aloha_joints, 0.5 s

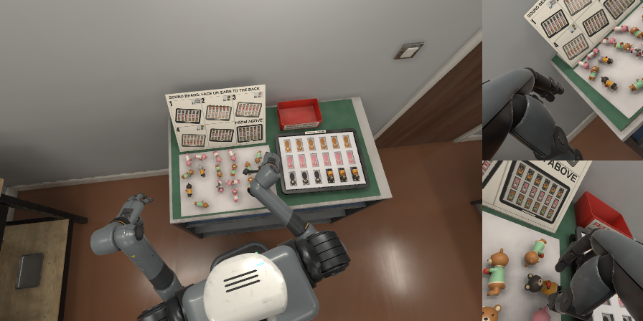R joints -11 18 -21 117 -19 -83 62, 462 -276 951, 0 0 -100, 77 -64 0, 18, tips 17 22 123, 26 71 125, 6 44 74, -13 40 66. L joints -2 1 6 144 22 -109 -19, 419 249 1112, 0 -1 -100, -89 45 0, 96, tips 17 13 122, 29 -106 123, 6 -107 125, -18 -107 121. Torso joints 812. Base. Camera 129 -19 2093, 33 -13 -93, -39 -92 -1
[-0.029, 0.026, 0.105, 2.511, 0.384, -1.894, -0.331, 1.00, 0.017, 0.013, 0.122, 0.029, -0.106, 0.123, 0.006, -0.107, 0.125, -0.018, -0.107, 0.121, -0.185, 0.320, -0.362, 2.049, -0.334, -1.449, 1.087, 0.19, 0.017, 0.022, 0.123, 0.026, 0.071, 0.125, 0.006, 0.044, 0.074, -0.013, 0.040, 0.066, 0.812, 0.000, 0.000, 0.000]

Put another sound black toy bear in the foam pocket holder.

[-0.028, 0.026, 0.107, 2.508, 0.386, -1.893, -0.331, 1.00, 0.017, 0.013, 0.122, 0.029, -0.106, 0.123, 0.006, -0.107, 0.125, -0.018, -0.107, 0.121, -0.146, 0.286, -0.405, 1.911, -0.377, -1.375, 1.149, 0.12, 0.017, 0.027, 0.123, 0.026, 0.066, 0.125, 0.006, 0.044, 0.074, -0.013, 0.040, 0.066, 0.812, 0.000, 0.000, 0.000]
